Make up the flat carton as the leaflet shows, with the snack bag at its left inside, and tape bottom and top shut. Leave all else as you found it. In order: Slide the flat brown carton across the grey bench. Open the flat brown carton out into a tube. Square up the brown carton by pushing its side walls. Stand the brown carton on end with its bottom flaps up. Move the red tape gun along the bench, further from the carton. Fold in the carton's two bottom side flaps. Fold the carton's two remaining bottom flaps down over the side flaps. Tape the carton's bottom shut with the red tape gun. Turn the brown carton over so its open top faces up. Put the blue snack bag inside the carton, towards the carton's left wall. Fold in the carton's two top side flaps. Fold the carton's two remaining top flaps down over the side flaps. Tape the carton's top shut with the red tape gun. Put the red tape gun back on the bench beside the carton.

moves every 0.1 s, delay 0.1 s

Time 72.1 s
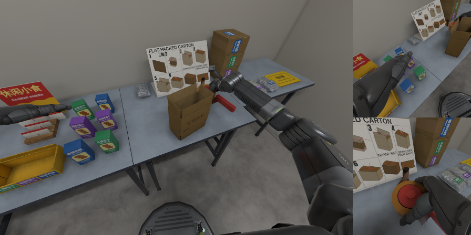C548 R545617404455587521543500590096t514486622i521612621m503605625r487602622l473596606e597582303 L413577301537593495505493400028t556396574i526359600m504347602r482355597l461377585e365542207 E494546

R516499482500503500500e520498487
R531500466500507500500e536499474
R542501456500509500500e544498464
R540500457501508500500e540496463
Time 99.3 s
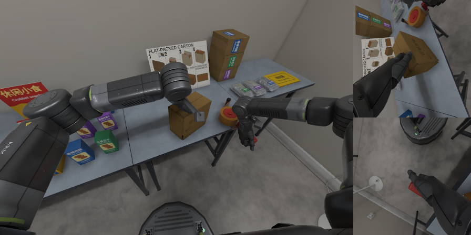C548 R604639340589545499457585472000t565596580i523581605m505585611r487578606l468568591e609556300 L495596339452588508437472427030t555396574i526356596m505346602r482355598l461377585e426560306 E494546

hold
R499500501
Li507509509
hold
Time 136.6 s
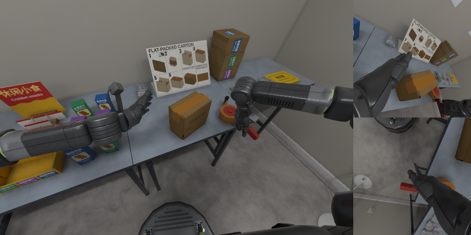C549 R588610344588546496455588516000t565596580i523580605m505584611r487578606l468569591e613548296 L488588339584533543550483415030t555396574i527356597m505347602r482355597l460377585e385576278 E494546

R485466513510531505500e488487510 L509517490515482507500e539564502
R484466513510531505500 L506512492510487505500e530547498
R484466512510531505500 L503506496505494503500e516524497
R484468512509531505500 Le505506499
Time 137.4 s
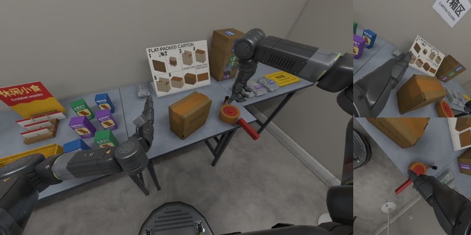C549 R575587353551566445482571568000t565596580i523580605m505584611r487578606l468569591e603539303 L490593338572531562565500424030t555396574i527356597m505347602r482355597l460377585e397595278 E494546

R485477512507531505500
R485478512507531505500
R484480511506531506500e490491505
R485482511505531506500e491492504
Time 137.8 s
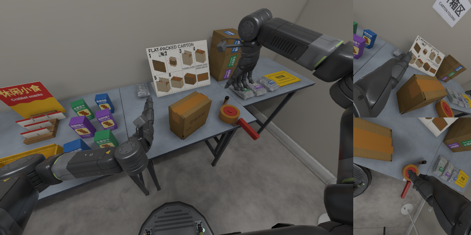C549 R567578358519574436509564576000t565596580i523580605m505584611r487578606l468569591e599536305 L490593338572531562565500424030t555396574i527356597m505347602r482355597l460377585e397595278 E494546

R485484511505532506500e492494504
R485486511504532506500e493496503
R484487511504532506500
R484488510503531507500
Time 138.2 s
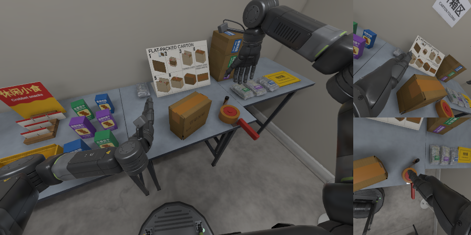C549 R560573363484578439537562570000t565596580i523580605m505584611r487578606l468569591e596534307 L490593338572531562565500424030t555396574i527356597m505347602r482355597l460377585e397595278 E494546

R484489510502532507500
R484490510501532507500
R484491509501532507500
R487493506501524506500
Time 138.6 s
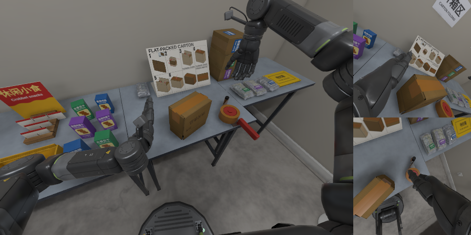C549 R552569368453576455557565550000t565596580i523580605m505584611r487578606l468569591e595534308 L490593338572531562565500424030t555396574i527356597m505347602r482355597l460377585e397595278 E494546

R494496502500512503500
hold
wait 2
R499499499 Lt506503501i499501501
Lt525523510i497504504m500504502r501501501
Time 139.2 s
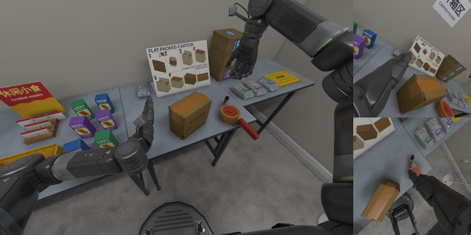C549 R551568369446574461561567543000t565596580i523580605m505584611r487578606l468569591e595535308 L490593338572531562565500424030t555396574i527356597m505347602r482355597l460377585e397595278 E494546

Lt529556527i496508507m499509505r502504503l502499500
Lt505588538i495510508m499514505r504510506l505499500
Lt461602530i497507505m499518503r504511505l508498499
Lt434587507i498506503r503506502l507499499
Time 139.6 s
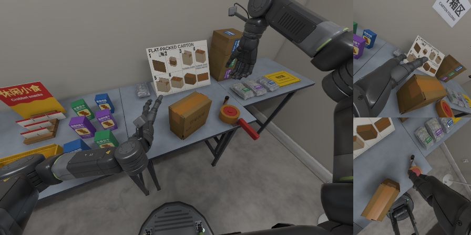C549 R551569369446575461560567543000t565596580i523580605m505584611r487578606l468569591e595535308 L490593338572531562565500424088t579465609i522366605m504360608r485363603l464376584e397595278 E494546

Lt448549495r502503501
Lt473524489r501502501
Lt490509493
Lt496505495
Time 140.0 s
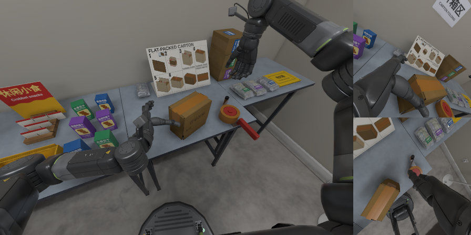C549 R551569369446575461560567544000t565596580i523580605m505584611r487578606l468569591e595535308 L490593338572531562565500424096t519534610i521370607m504370609r488368604l469375584e397595278 E494546

Rt504496502i500503502 Lr500501500
Rt517474513i500515507m500508502r500504501l500501501
Rt513438529i499533507m500518502r500515504l501510506
Rt485408534i498542500m499536499r501531505l501532508
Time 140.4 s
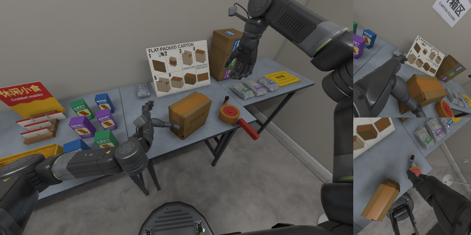C549 R551569369446575461560567544000t576582588i523590610m505589613r487581607l468570592e595535308 L490593338572531562565500424096t516537607i521370607m504370609r488369605l469375583e397595278 E494546

Rt444399517i498530496m499533498r501538501l502546498
Rt442426499m499523496r501530497l501541486
Rt460460489i500506497m500512495r500518494l500523484
Rt482486491r500511495
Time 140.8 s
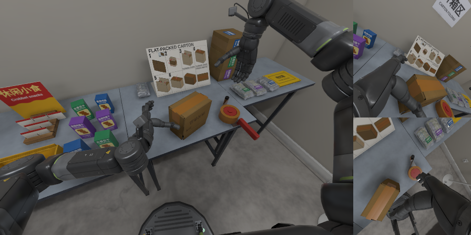C549 R551569369446575461560567544096t527472613i521627608m504626611r488622609l469619590e595535308 L490593338572531562565500424096t516537607i521370607m504370609r488369605l469375583e397595278 E494546

Rt493496496r500507496l501504496
Rt498498497l500501499
Rt498499497 Lt499499500m500502501r500501501
L505510503501500499500t499494505i500506505m500507505r500506505l502504505e506514494
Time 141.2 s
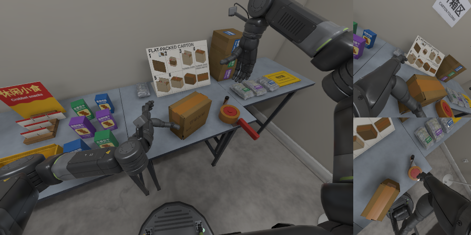C549 R551569369446575461560567544096t516464607i521630607m504630608r488630604l469625584e595535308 L490593338572531562565500424096t516537606i521370607m504370609r488369605l469375583e397595278 E494546

Rt499500499 L512527509502500497500t500488509i500511509m500511509r500511509l502509510e516535483
L517541513503500496500t500493506i500503501m500501500r500505504l501505505e525549472
L518543514504499496500t500502499i500501501m500501501l500500501e530550467
L517543513504499496500t500501500i500503503m500503503r500503502l501502502e532545465
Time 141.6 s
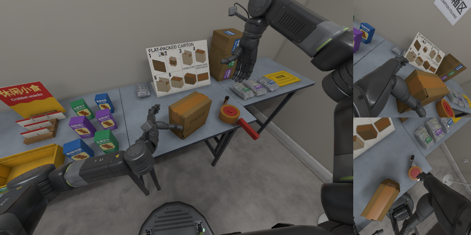C549 R551568369446575461561567543096t515463606i521630607m504630608r488630604l469625584e595535308 L495604342573527563565500424096t515528614i521377612m504376613r488377611l471382591e405610269 E494546

L515541511503500496500i500502503m500504504l501501502e531538467
L511538508503500497500t500496502i500505503m500504503l501502503e529531468
L508535506503499497500t500496502l500502502e528526468
L507528506502499497500e527521473
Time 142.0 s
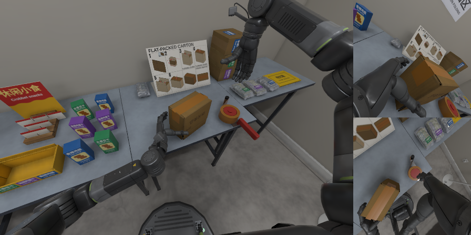C549 R551568369446575461560567544096t515464606i521630607m504630608r488630604l469625584e595535308 L501621346574521564565500424096t515528614i521381615m504380617r488381614l472383593e417624256 E494546

L508520507501500498500t500499501e527516480
L506511506501500499500t500499501i500499500m500501501e519510489
L503504502t500492504i500505503m500504501
Lt500499500i500500501m501500500
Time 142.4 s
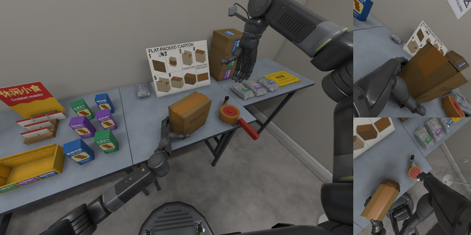C549 R551569369446574461560567544096t515464606i521630607m504630608r488630604l469625584e595535308 L504628349575518564565500424096t515525616i521381616m504381618r488381614l472384594e424628251 E494546

Lt500502499m500499499
Lt500504498
Lt500500501i500504502m500503502r500502502l500503503
Lt500492505i500510506m500509506r500508506l500508506
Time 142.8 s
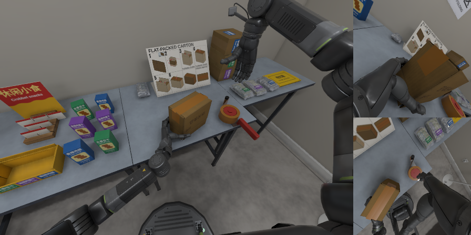C549 R551568369446575461560567544096t515464606i521630607m504630608r488630604l469625584e595535308 L504628349574518564565500424096t515524616i521382617m504381617r488381614l471384594e425628251 E494546

Lt500488506i500513507m500512507r500512507l500511508
Lt500490505i500512506m500512505r500513506l501510507
Lt500499501i500501500m500512503r500513503l501509506
Lt500506496i500498499m500511501r500511501l501508504
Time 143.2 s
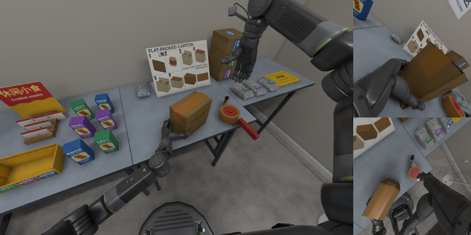C549 R551569369446574461560567544096t515464606i521630607m504630608r488630604l469625584e595535308 L504628349574518564566500424096t515518621i521392623m504395625r488394621l472396602e425628251 E494546

Lm500512500r500512500l500506503
Lt500499500i500500499m500498500r500499500l500499500
Lt500485506i500504501m500495500
Lt500481507i500506502m500498500
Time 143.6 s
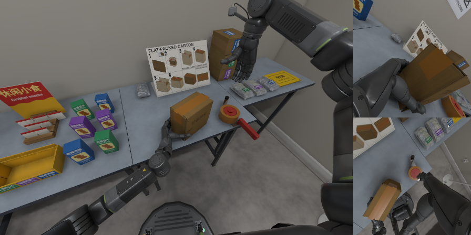C549 R551569369446574460560567544096t515464606i521630607m504630608r488630604l469625584e595535308 L504628349574518564566500424096t515521618i521391622m504402626r488402622l472401605e425628251 E494546

Lt500482505i500506502m500503500r500501500
Lt500488503i500506502m500507500r500504501
hold
Lt498490502m500507501
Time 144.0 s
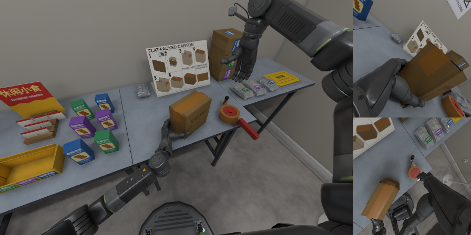C549 R551569369446574461560567544096t515464606i521630607m504630608r488630604l469625584e595535308 L504628349574518564565500424096t516512623i521393623m504398625r488399622l473401605e425628251 E494546

hold
hold
L499497499
L499486499
L499475499
